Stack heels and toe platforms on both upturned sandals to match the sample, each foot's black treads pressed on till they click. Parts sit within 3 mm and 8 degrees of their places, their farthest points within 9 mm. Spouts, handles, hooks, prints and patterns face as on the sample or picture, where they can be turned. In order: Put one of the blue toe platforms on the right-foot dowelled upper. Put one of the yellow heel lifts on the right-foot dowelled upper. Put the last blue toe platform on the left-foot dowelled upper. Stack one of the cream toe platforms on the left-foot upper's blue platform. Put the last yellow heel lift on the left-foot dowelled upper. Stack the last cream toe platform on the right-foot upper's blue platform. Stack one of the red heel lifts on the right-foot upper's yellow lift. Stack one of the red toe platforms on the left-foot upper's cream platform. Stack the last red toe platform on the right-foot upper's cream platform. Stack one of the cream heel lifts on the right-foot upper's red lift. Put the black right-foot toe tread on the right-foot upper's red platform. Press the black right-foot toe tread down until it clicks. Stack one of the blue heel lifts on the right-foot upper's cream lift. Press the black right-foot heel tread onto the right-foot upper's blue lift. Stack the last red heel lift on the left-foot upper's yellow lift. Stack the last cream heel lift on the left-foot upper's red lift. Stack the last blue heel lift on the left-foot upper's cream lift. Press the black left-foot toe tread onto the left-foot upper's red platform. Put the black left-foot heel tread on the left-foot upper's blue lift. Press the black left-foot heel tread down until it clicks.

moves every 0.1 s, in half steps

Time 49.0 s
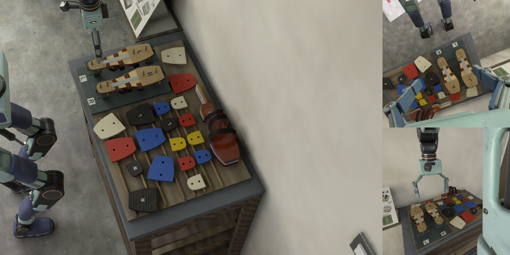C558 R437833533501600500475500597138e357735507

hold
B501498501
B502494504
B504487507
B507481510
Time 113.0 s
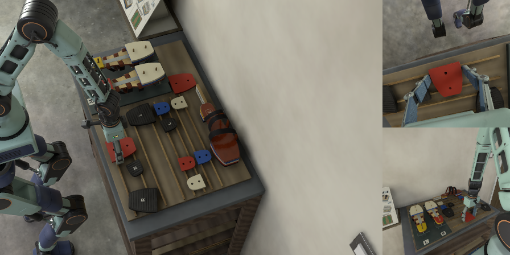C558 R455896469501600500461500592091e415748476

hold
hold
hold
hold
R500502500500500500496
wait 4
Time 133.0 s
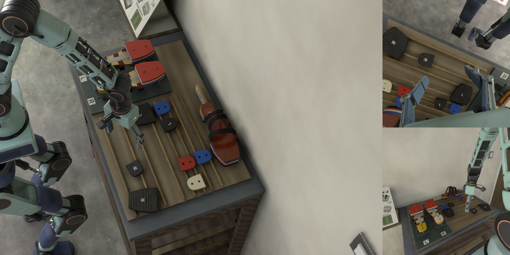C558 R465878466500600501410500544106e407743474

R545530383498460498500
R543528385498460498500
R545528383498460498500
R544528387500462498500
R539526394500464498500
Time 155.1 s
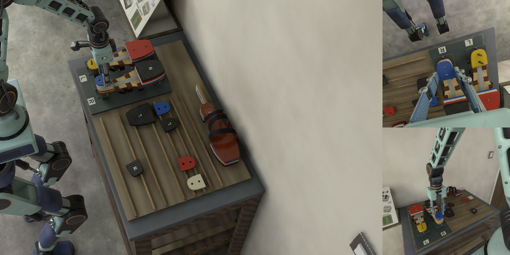C558 R441869528501600500461500592048e385739495

R502504500
R504510499502500500500
R502512500
R500510500
R500510500500500498500
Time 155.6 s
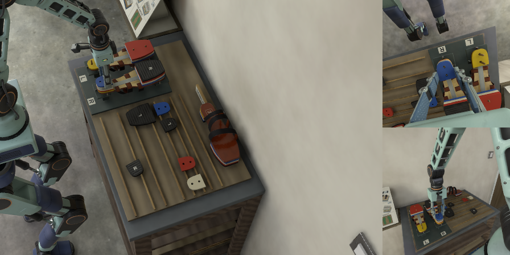C558 R441871528501600501461499592048e386740496

R500510500
R500512500
R500514500
hold
hold
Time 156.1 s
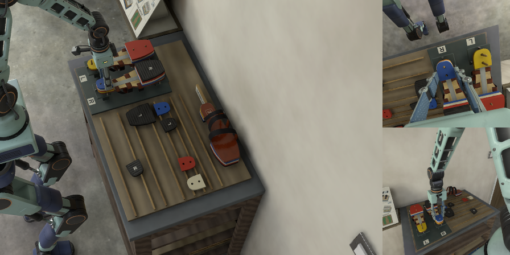C558 R442874528502600501461500592048e387741498

hold
R500500500500500500513
hold
hold
hold
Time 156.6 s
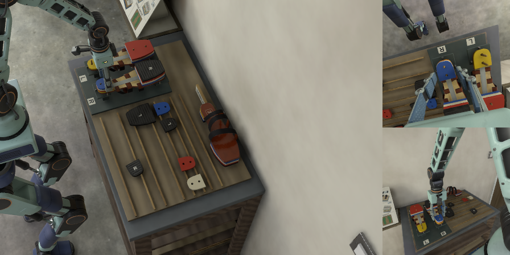C558 R441874528502600501461500592061e387741498

hold
hold
R501482496500500500504
R506464485500498500500
R520462450502498498500
R535472417501498494500
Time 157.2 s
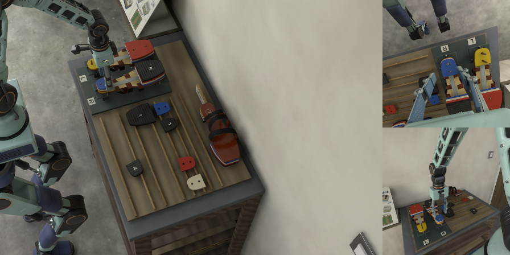C558 R444868523503600501460500592065e385738492

R543494395501496492500
R544514391503496491500
R546530389503496491500
R544536391501496492500e538508496
R543538393501496492500e548512496
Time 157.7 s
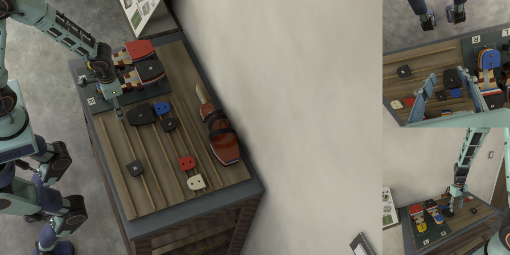C558 R456872493510599504457501590065e390738485

R544538391501496492500
R544538391501496492500
R545538393501496492500
R543538393503496491500
R540536398503496491500
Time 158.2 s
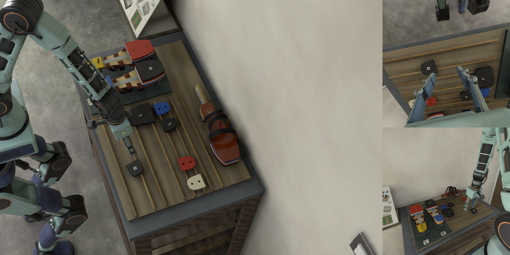C558 R468883463517598507454502589065e408743475

R530524424501496492500
R518514452
R509506478
hold
R500500500
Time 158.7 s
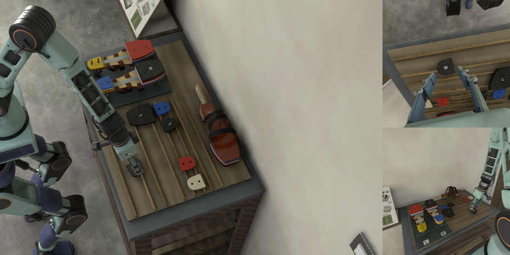C558 R473887451520598508452503588065e414746467

hold
R498504500
R496522499
R495540497
R500538498
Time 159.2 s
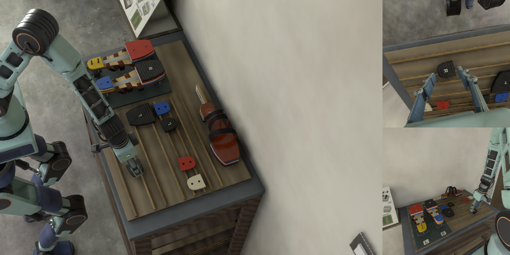C558 R472892450520598507452503588065e417748465

R502522502
R502512502
R502510502
hold
hold
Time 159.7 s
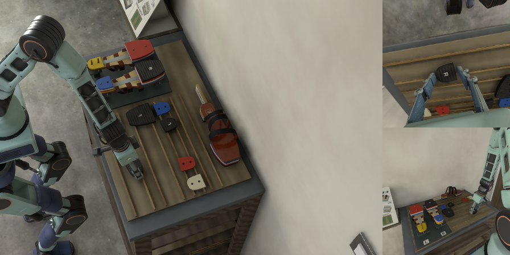C558 R473896451520598507453503588065e420751463

R500498500500500500482
hold
hold
hold
hold
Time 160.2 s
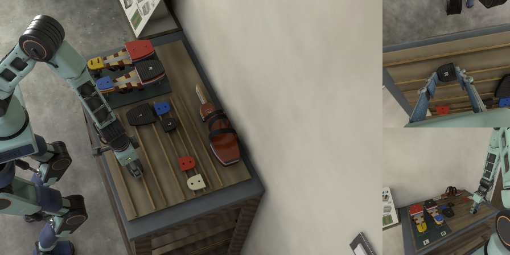C558 R473896451520598507453503588052e420751463

hold
R499484504500502500494
R494466513500508500500
R481456542499526504500
R471454568499544506500e445470580
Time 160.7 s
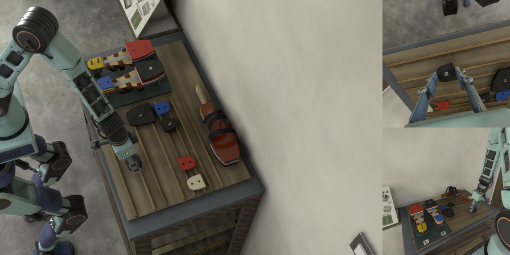C558 R471890455520598506461503592051e414747470

R465458583497552509500e439472573
R463466583499554508500e443478560
R462470588501556508500e445484560
R460470590502558510500e447490558
R459466596502562510500
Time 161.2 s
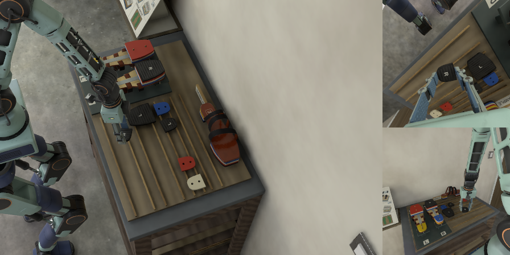C558 R461879479513599497511501599051e398741487

R458464600504564510500
R455464607506566509500
R454462611507568507500
R454466609509568507500
R454476609509568507500
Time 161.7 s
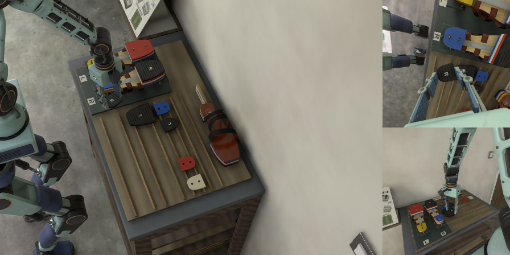C558 R448869507504600497567500574051e384739495

R455490607509568507500
R464500585509554505500
R478506552507534503500
R490506524504518501500
R497502509
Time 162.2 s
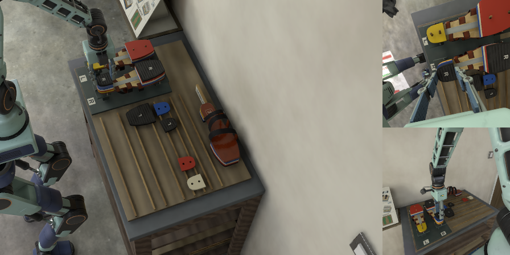C558 R440869527500600502592499540052e379740501

hold
R500500500500500500504
hold
hold
R500506500
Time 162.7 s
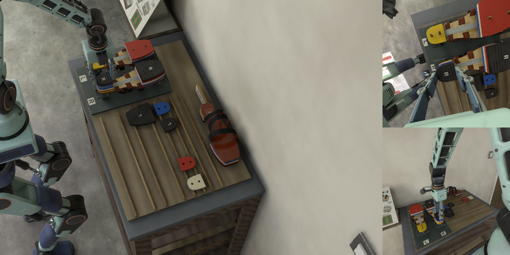C558 R440869527500600502592499540054e379740501

R498510500498498498500
R498512500
R498510500500500498490
R500510500
R500508500
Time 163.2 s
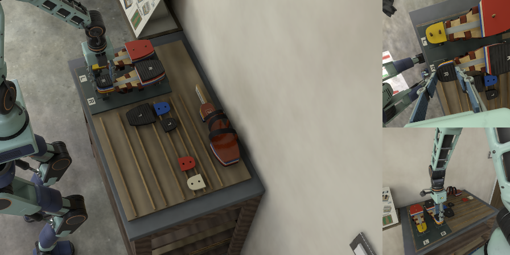C558 R440872527501600502592498540054e380741503

R500506500
hold
hold
R500508500
R500514500e503506516
R500520500e503508518
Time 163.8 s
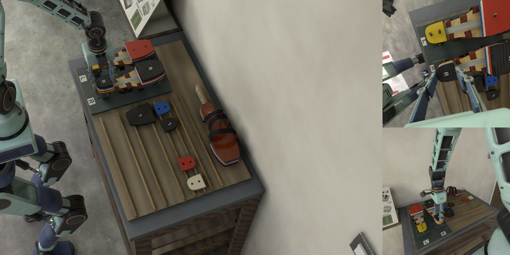C558 R440873527501600502592499540054e380741504

R500524500
R500526500
R500528500
hold
hold
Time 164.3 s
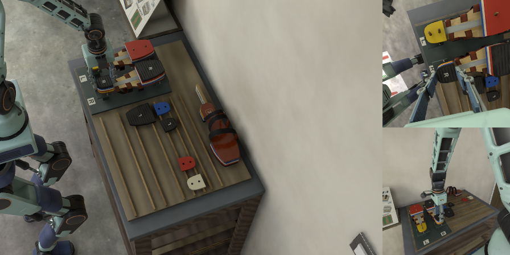C558 R440874527502600502592498540054e380742505

R500514500
R500510500
R500502500
R500498500
R500494500
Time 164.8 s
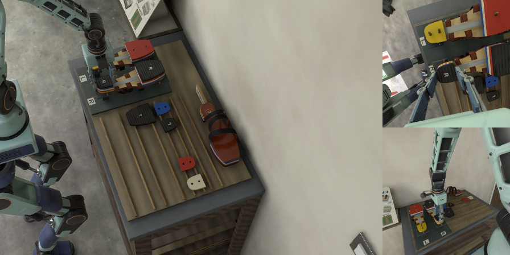C558 R440874527502600502592497540054e380742504

R500492500
R500494500
hold
hold
hold
R500494500
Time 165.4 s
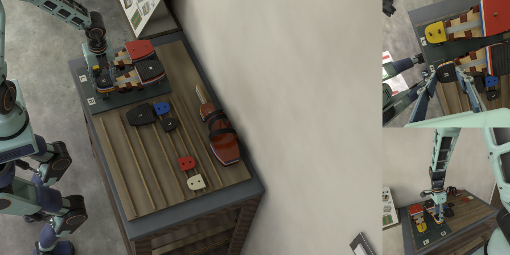C558 R440873527501600502592498540054e380742504

R500492500
R500494500
hold
hold
R500506500
